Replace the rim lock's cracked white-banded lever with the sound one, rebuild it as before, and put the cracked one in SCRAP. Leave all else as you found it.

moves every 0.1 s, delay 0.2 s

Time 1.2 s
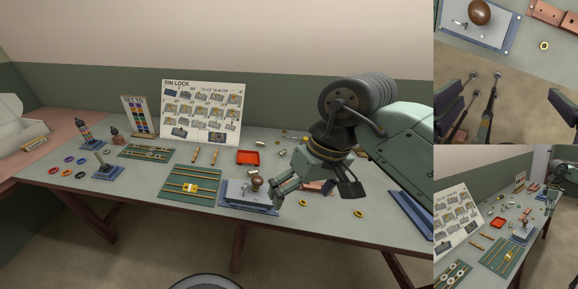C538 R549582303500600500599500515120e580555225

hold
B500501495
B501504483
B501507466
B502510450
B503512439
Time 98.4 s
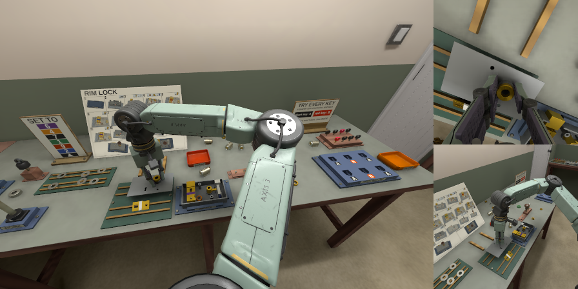C538 R445610341501600500583499555024e532550321

R500503500
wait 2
R500500500
R500500500500500500511
hold
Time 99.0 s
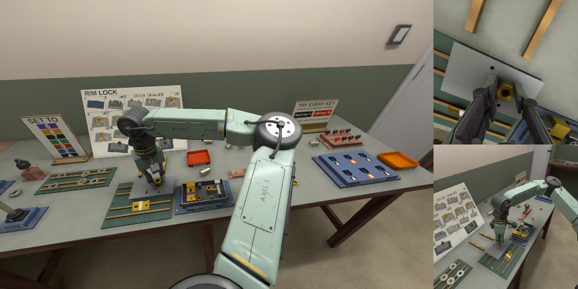C538 R445613342500600500583499555024e533552322

hold
hold
hold
hold
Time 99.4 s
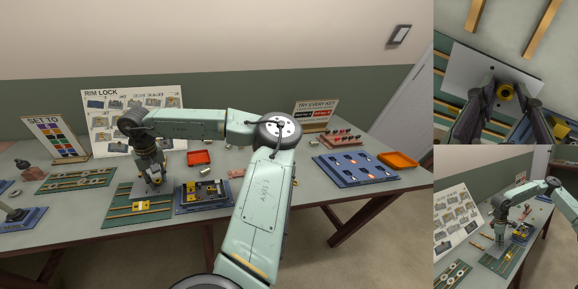C538 R445613342500600500583499555036e533552322

R500499500
R500492500
R501484499500501500500
R507478495500507500500
R514478489500514500497
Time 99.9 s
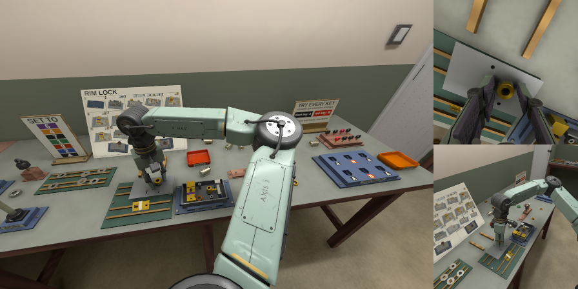C538 R445610341500600500584500555036e533550321

R522485482500522500500e523500488
R526494477500526501497e527506486
R522501481499523500500
R515502487499516500500
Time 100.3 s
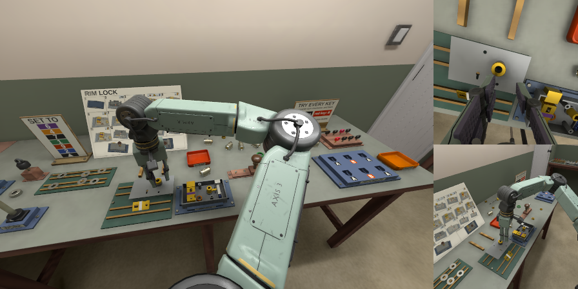C538 R452603336500600501594500534032e538548317

R506502494499508500500
R502501498
hold
R500500500
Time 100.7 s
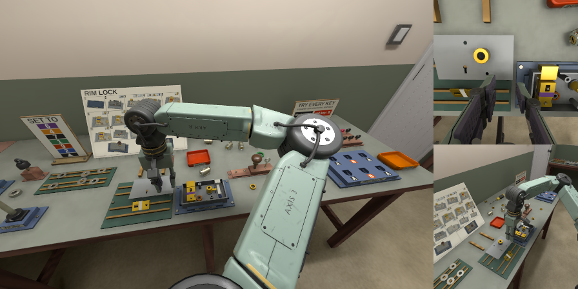C538 R457604331499600500599500515032e545548312

R502500500
R512500500
R524501499
R538501497
R544502497
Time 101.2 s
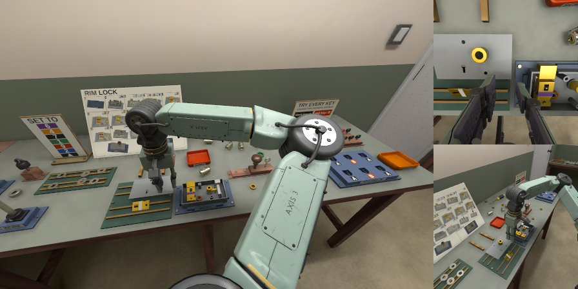C538 R460604331500600500599500515032e550549310

R536506497
R522509498
R510507499500500499500
hold
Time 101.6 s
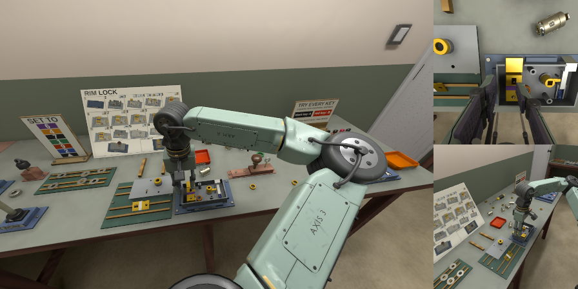C538 R475606330499600500599501515032e562554300

hold
hold
R500504500
R500507500
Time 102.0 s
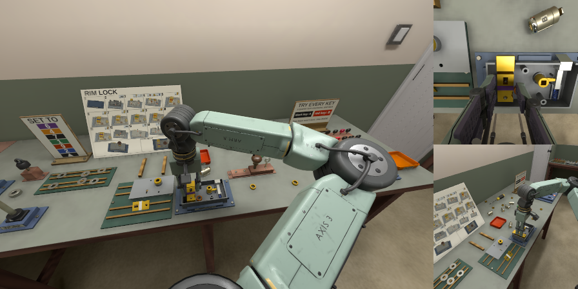C538 R477607329500600500599500515032e562554300

R500510500
R500511500
R500510500
R500508500
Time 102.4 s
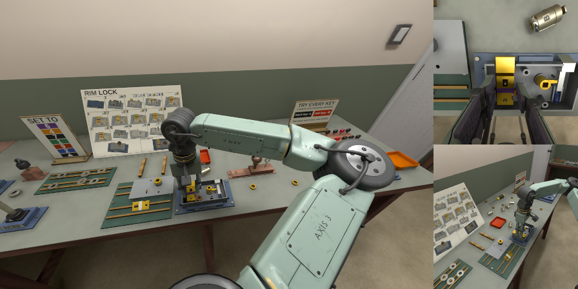C538 R477609329500600500599500515032e562555300

hold
hold
R500500500
hold
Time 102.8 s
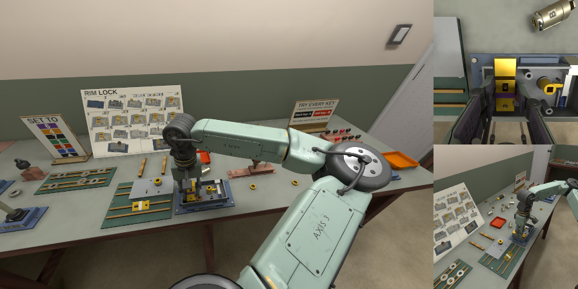C538 R477613329500600500599500515032e562557300

R500500500500500500483
hold
hold
hold
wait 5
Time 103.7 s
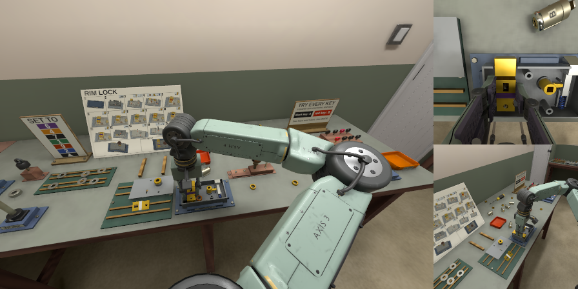C538 R477613329500600500599500515028e562557300

hold
hold
hold
R500492500
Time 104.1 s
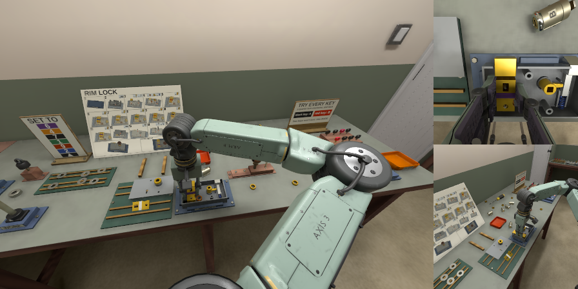C538 R477613329500600500599500515027e563557300

R499483501
R495478506
R488479513
R478487524
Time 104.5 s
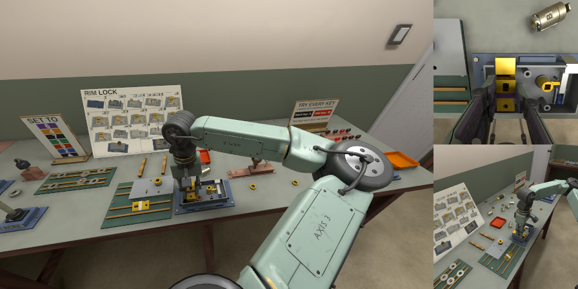C538 R477608330500600500599500515027e561554301

R469495533e467492528
R464500538e462494530
R463500540
R463500540
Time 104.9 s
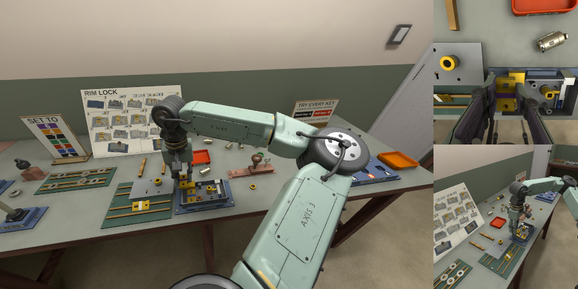C538 R469604339500600499599500515027e553552308

R464500539
R464501539
R466503537
R477511526
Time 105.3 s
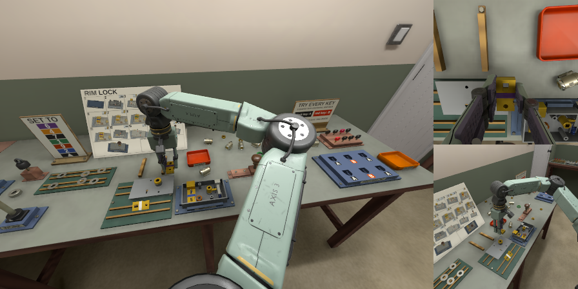C538 R454604355500600499599500515027e536551320

R487519514
R496521506
R499517502
R500511500
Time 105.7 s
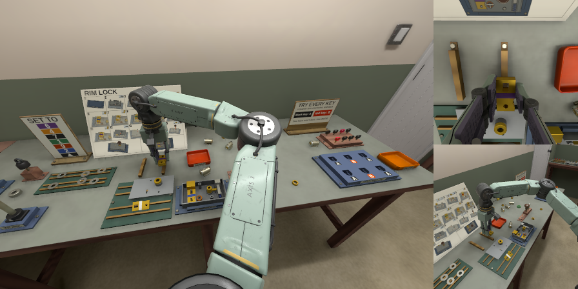C538 R443609367500600500599500515027e523555327

R500506500
R501503500
hold
hold
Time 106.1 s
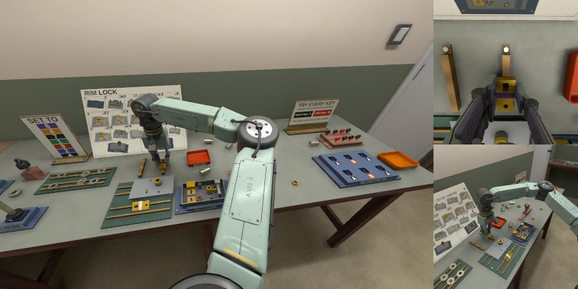C538 R443613367500600500599500515027e524557327

R500501500500500500510
R500501500500500500509
hold
hold
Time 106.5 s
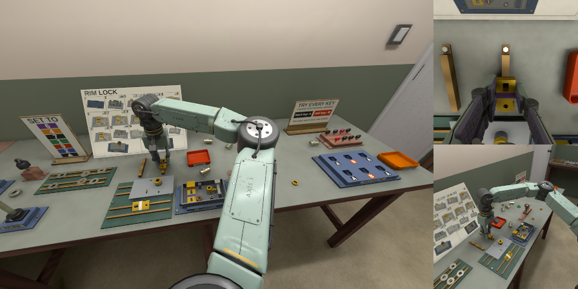C538 R443613367500600500599500515028e524557327

R500499499
R500490499
R500480498500500500505
R497480483504500500500
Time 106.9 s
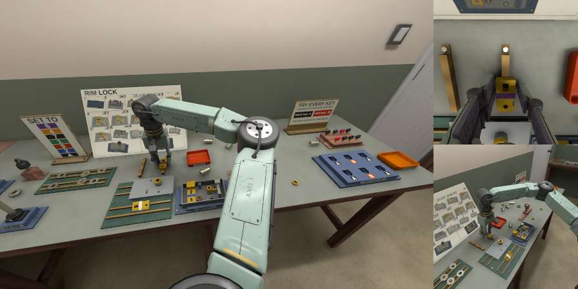C538 R443614367500600500599500515037e524557327

R495487466508500501510
R493494453511500502500
R493498450511500502506e516490490
R493500448510500502500e511495494
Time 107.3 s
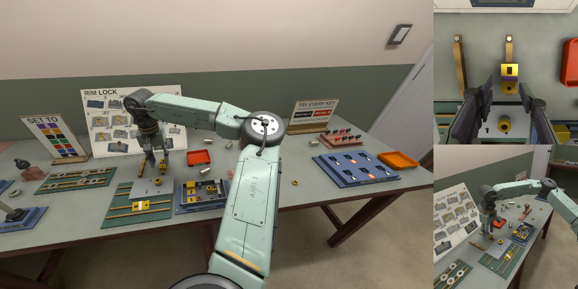C538 R442606358499600508599500515047e529550323

R492500448510500502508e506504500
R493500450511500502500e499503502
R493501451510500502504e493495501
R494502462508500502500
